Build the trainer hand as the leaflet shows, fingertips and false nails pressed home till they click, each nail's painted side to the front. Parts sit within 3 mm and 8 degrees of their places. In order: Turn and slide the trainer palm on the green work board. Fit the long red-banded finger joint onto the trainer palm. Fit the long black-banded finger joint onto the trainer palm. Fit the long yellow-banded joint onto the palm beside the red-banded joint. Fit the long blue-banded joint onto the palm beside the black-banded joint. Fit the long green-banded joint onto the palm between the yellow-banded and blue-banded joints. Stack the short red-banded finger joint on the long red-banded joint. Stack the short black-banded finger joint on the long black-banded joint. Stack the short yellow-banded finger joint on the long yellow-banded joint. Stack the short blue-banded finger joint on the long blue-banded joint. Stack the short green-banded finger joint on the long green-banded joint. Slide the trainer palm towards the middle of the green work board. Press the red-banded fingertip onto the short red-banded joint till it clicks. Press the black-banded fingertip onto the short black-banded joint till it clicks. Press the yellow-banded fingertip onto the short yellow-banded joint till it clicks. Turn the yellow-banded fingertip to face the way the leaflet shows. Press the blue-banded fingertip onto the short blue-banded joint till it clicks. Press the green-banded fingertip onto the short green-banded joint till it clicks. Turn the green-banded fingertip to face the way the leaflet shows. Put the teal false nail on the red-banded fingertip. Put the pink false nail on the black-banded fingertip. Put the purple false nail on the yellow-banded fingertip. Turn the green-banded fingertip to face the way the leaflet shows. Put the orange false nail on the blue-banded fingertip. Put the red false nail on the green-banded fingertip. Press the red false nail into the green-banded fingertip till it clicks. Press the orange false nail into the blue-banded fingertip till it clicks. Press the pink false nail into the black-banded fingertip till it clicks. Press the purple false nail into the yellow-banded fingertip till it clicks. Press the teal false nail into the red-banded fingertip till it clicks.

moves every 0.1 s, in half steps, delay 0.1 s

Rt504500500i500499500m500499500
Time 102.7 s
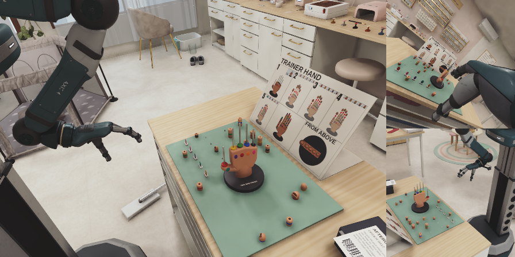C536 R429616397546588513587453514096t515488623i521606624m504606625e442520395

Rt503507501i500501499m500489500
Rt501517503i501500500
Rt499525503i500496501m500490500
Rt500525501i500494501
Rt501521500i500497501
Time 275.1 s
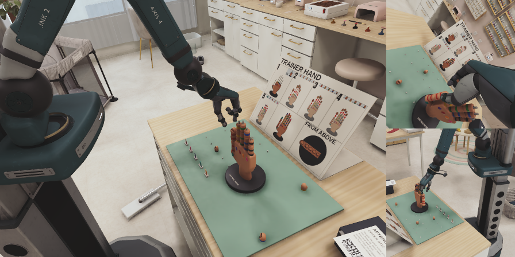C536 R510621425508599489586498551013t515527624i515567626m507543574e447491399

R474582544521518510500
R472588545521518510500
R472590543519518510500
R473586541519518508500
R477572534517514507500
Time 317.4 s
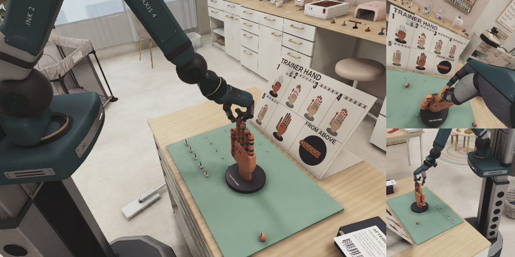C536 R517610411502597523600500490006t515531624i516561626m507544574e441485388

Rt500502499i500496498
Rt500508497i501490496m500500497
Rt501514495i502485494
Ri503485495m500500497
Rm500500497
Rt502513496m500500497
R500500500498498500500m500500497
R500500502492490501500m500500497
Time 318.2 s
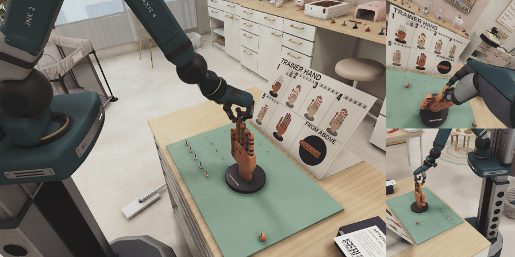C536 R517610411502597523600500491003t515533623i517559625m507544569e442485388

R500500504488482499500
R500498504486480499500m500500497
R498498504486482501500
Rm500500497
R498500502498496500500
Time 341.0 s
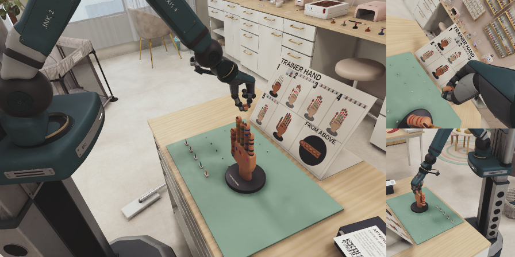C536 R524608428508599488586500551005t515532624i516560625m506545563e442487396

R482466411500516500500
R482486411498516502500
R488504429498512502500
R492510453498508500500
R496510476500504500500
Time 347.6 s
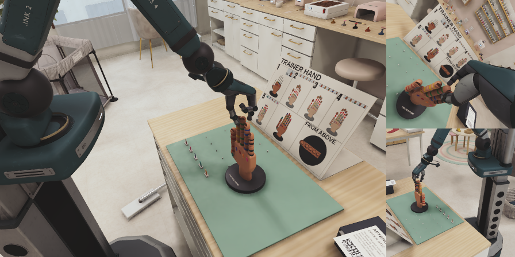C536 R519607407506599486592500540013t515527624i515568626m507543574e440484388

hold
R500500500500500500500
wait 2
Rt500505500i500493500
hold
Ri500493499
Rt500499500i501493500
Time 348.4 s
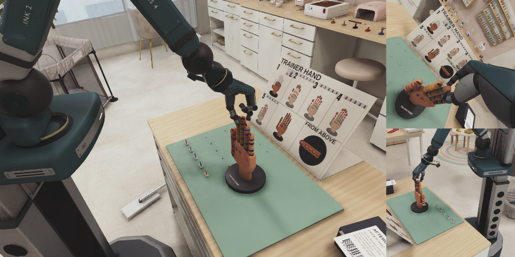C536 R519607407507599485591500541008t515529625i515562626m507544574e440484388

Rt501504499i501494499
Rt501511497i502489496m500500498
Rt502517495i503485494m500500497
Rt502517495i503484494m500500497
Rm500500497
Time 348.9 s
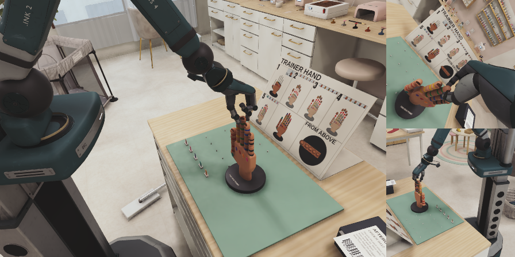C536 R519607407507599485591500541005t514532624i516560626m507544572e440484388

Ri502484494m500500497
R498500500500502502500m500500497
R500500500506508503500m500500497
R500500498512518505500
R500498496521528506500m500500497
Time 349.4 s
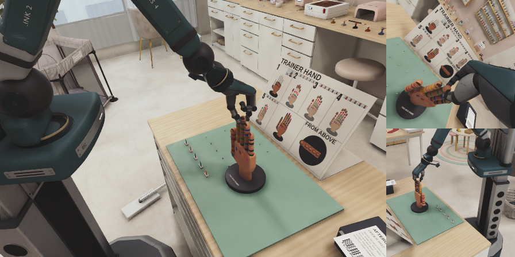C536 R519607407504599489594500535004t514532624i516560625m507544567e440484388

R500500496525536506500
R500500496529540505500
R499500494530542503500t505514496m500500497
R499500494530544501500
R497500494530542501500
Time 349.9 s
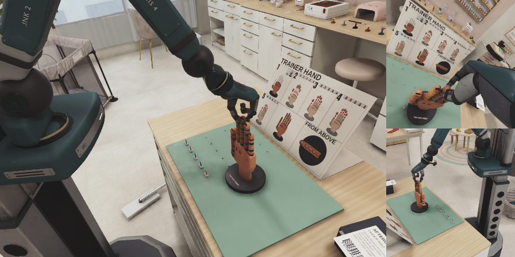C536 R519607406501599513600499500004t514532624i516560625m507544563e440484387

R498500496532540497500
R498502496530538495500
R498502498526530496500
R498500498518520496500
R498500500510512497500
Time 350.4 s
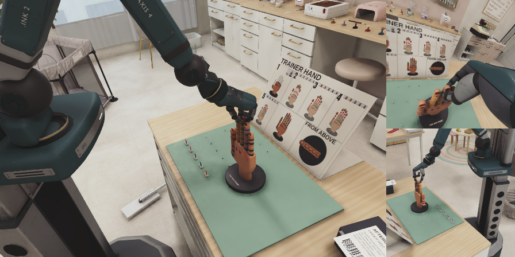C536 R519608406510593534596500472004t514532624i516560625m507544563e440484386

hold
hold
R500500500
hold
hold
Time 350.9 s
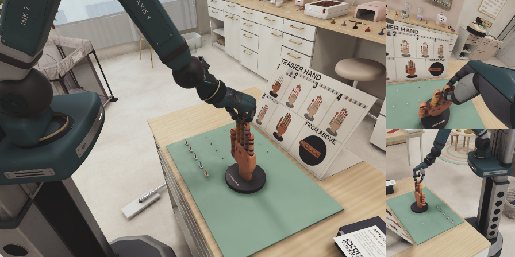C536 R519608406511593535595500470004t515532624i516560625m507544563e440484386

hold
Rt503512496i502487495m500501500
Rt502505499i501494499
Rt500499500i500501500m500499500
Rt500497500i500503500m500499500
Rt500495500i500504500
R500500502t501494500i500506499m500500504
hold
Rt501499500i500502500m499500508
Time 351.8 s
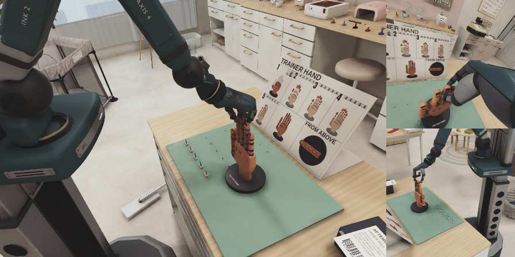C536 R519608406511593536595500470013t515527624i515566625m507544565e440484386

Rt500501500
R500498502494492501500m499500506
R502498504484482503500m500499503
R502498504480478504500m500500502
R502500504482480504500m500501502
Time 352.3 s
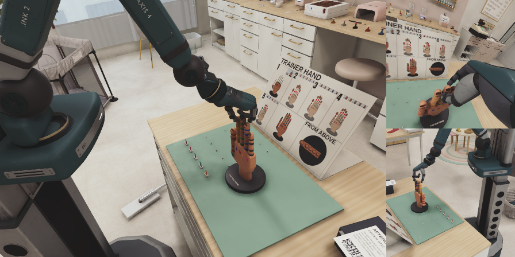C536 R519608406507595530597500478013t515527624i516567626m506543573e440484386

R502498502488486503500
hold
hold
hold
Rt500504500i500494500
hold
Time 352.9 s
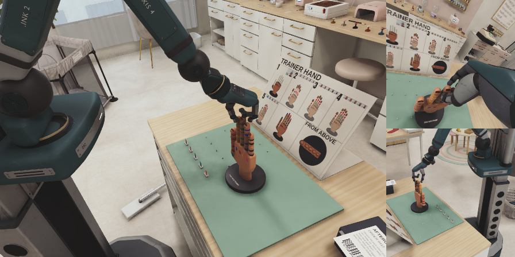C536 R519607406503597524599500486013t515527624i516567626m506544574e440484386

Rt500504500i500494499
Rt500504500i501494499
Rt500501500i500499500
Rt500504499i500494499m500500499
Rt501509497i501489496m500500497
Rt502514495i503484494
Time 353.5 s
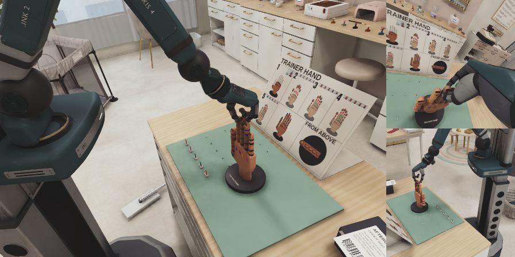C536 R519607406504597524599500486006t515531624i515561626m506544573e440484386

Rm500500497
Rt502514496i503485495m500500497
R498500500498498500500i502485495m500500497
R500500502492490501500m500500497
R500498502488484501500m500500497
R498500502486482501500
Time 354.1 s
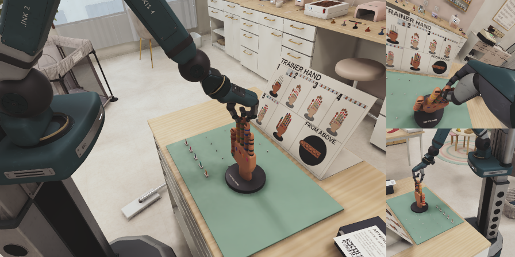C536 R519607406502598520600500490004t516532624i517559625m506544568e440484386

R498500502488484501500m500500497
R498500502
Rt500513496m500500497
hold
hold
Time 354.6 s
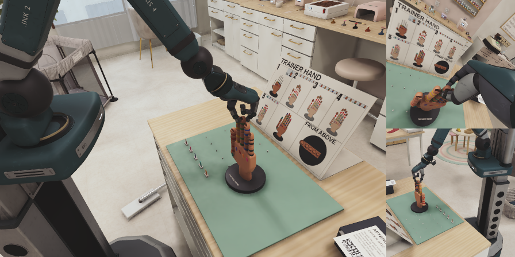C536 R519607406500599514600500499004t517533624i516560625m506544564e440484387

Rt500508498i501490497
Rt500501500i500498500m500500501
Rt500498500i500502500
Rt500496500i500504500
Rt500496500i500504500
Ri500503500
Rt500499500i500503500m500500501
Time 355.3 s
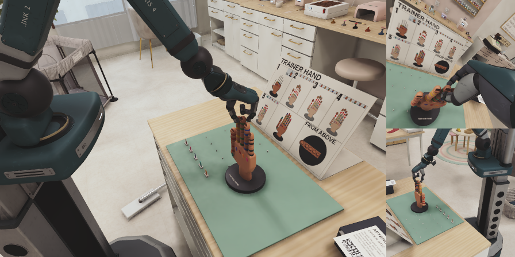C536 R519608406500599514600500499012t517528624i516565626m506544565e440484387

Rt499499500m500501503
Ri499501499m500501504
Rm500501504
Ri499500500m500499507
Rt499499500m500498505
Rm500499504
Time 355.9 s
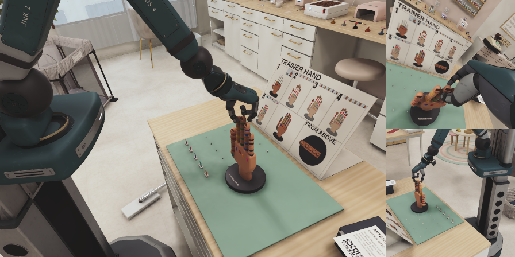C536 R519607406500599514600500499013t516527624i515567625m506544571e440484387

hold
hold
Rt500504501i500494500m500500501
hold
Rt500505500i501493500
Rt500506500i501493500
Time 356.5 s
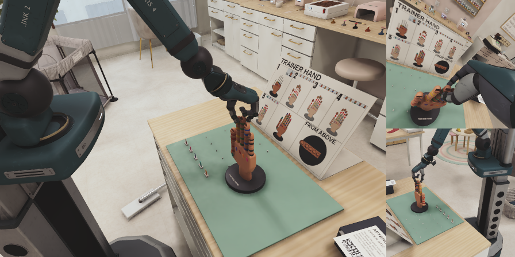C536 R519607406500599514600500499007t515530625i515562626m506544574e440484387

Rt500506499i500498499
Rt500502500i500496499
Rt500507498i501490497m500500499
Rt501512496i503483495m500500497
Rt501516494i503481493
Rm500500497
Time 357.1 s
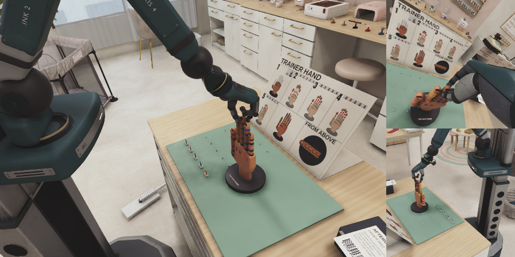C536 R519607406500599514600500499004t515533624i515560626m507544572e440484387

R500500500498496500500i503481493m500500497
R500500502494490499500t502516495m500500497
R500500502488484499500m500500497
R500500502484476499500
R500500504482474498500m500500497
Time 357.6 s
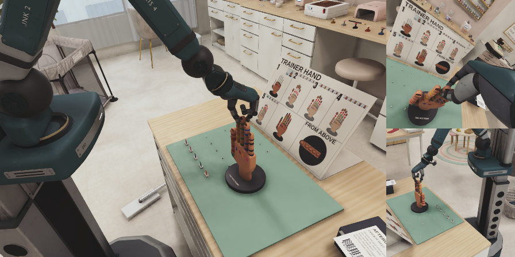C536 R519607406500600506600500510004t516533624i516559626m507544568e440484387

R498500504486478497500
R498500502490486499500
Rm500500497
R500500500498498500500
hold
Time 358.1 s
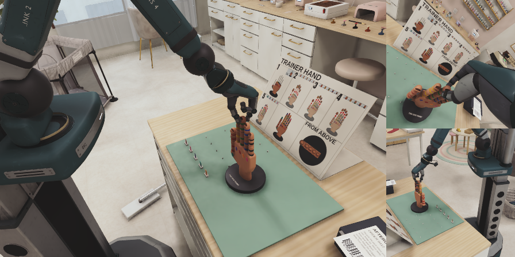C536 R519607407500600499598500521004t516533624i516559626m507544564e440484388

Rt500516495m500501498
Rt500510497i502489497m500501499
Rt500502500i500498500m500500501
Rt500498500i500502500m500499501
Rt500496500i500503500
Rt500493499i500507499m500500502
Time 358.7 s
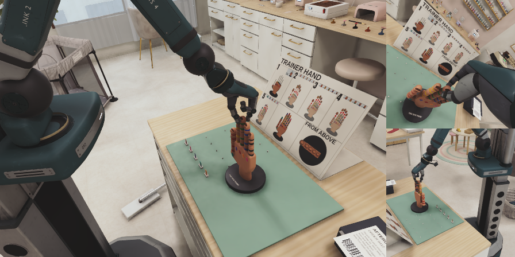C536 R519607407500600498598500521007t516531625i515561626m507544564e440484388

Rt499494500i499507499m500499505
Rt499497500i499505499m500500504
Ri500501500m500498505
Rt499501500m500499504
Rt500501500
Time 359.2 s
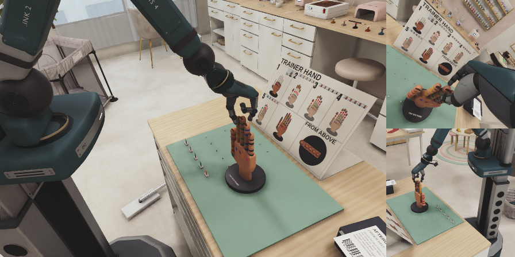C536 R519607407500600498598500521015t515526624i515568625m507543569e440484388

Rm499500502
Rm499500502
hold
Rm500501502
hold
R500492500
R500474500
R500460498500500502500
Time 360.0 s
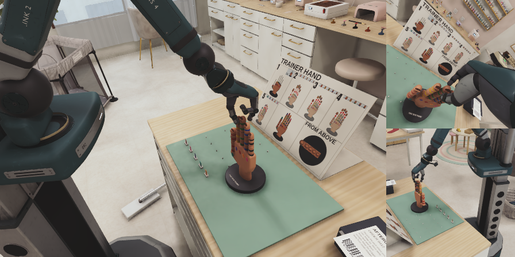C536 R519606407501600498598500521014t515526624i515567626m506543574e438483387

R499460494497498506500
R505470488493496511500
R510488479490494519500
R512502473488492525500
R513508469487492529500
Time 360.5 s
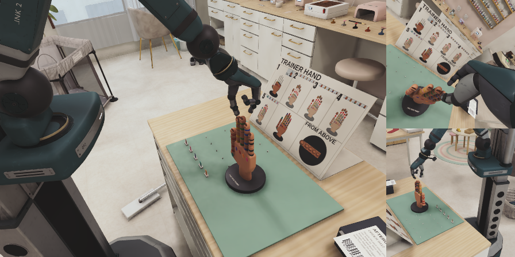C536 R520599403491599493597511524014t515526624i515567626m506543574e437482386

R513508465487490531500
R513508463489488531500
R513508465491488531500
R511508467493490531500
R509508469495490529500
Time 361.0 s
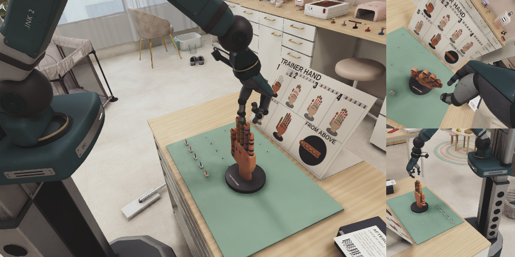C536 R522601394465592481587539530014t515526624i515567626m506543574e448489384

R508506475496492522500
R505504484497494514500
R501502492
hold
hold
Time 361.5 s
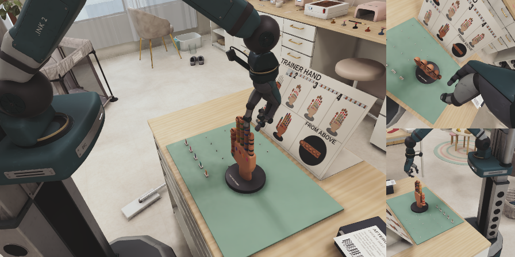C536 R523602389454585476579552533014t515526624i515567626m506543574e452493383

R500500504501504494500i500499500
R499500508503510490500t500501500
R495500512505516484500
R495500514506518477500
R495500516508520475500
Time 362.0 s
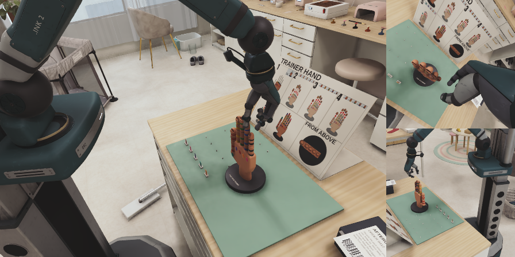C536 R523602392460590481585544528013t515527624i516567626m506543574e448490383

R494500519510520475500
R494500519510520475500
R494502519512520475500
R494502519514520475500
R496502518514520475500
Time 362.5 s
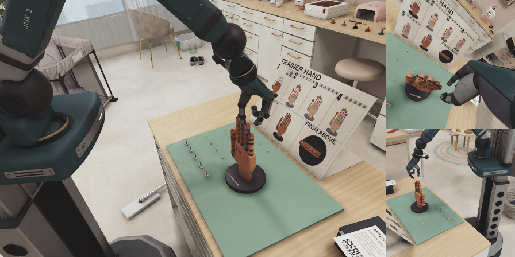C536 R522603397479598495597521514012t515527624i516567626m506543574e441485384

R494502519514518477500
R495502516514516479500
R495502512513512483500
R497502508509508487500
R499502506505504493500
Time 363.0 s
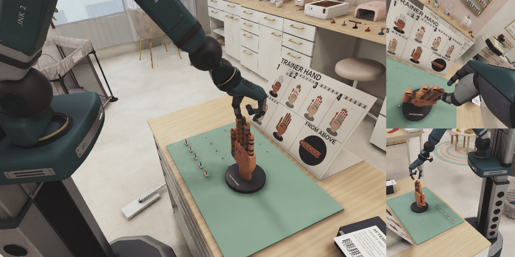C536 R522603401498600509600502501012t515527624i516567626m506543574e439483385

R500500502502502498500
R500500500
hold
hold
hold
R500512500
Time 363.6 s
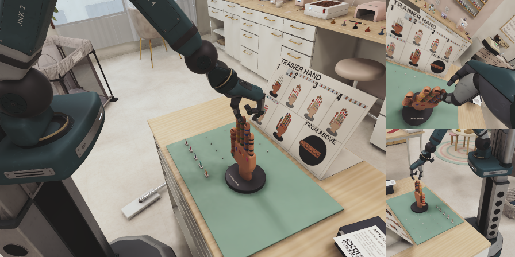C536 R522604402500599510600500500012t515527624i516566626m506543574e439483385

R498524500
R498530500
R498526498
R498516498
hold
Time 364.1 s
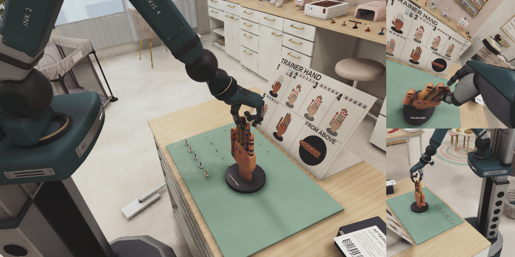C536 R521610401500599510600500500012t515527624i516566626m506543574e442486385

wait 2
Rt500505500i500494500
hold
Rt500505500i500494500
Rt500505500i501494500
Ri500499500
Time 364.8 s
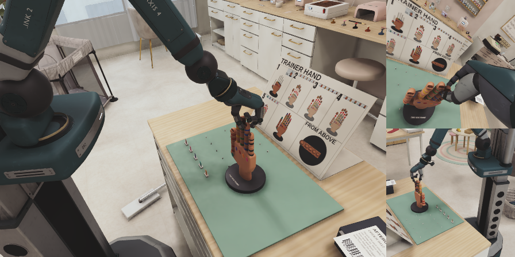C536 R521610401500599510600500500005t515532625i515562626m506543574e442486385

Rt500503499i501495498
Rt501509497i502489496m500500498
Rt501514495i502483494m500500497
R500500500t501515495i502483494m500500497
Rm500500497
R500500500498496500500t502515495m500500497
R500500502492488499500m500500497
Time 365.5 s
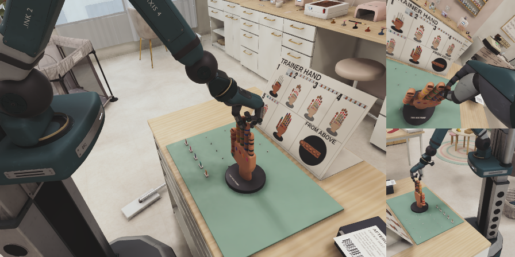C536 R521610401500600510600500501002t515534624i516559625m506544570e443486385

R500500502488482499500m500500497
R500500502488482499500
R500500502490486499500m500500497
hold
hold
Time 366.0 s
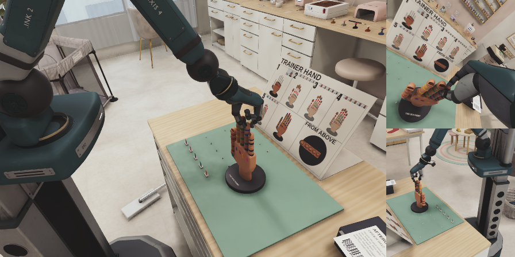C536 R521610401500600501599500513002t516534624i516559625m506544566e443486386

Rm500500497
hold
Rt500507498i501492498m500500499
Rt501500500i500499500m500500502
Rt500498500i500502500m500500502
Rt500496500i500504500
Rt499495500i499506500m500500502
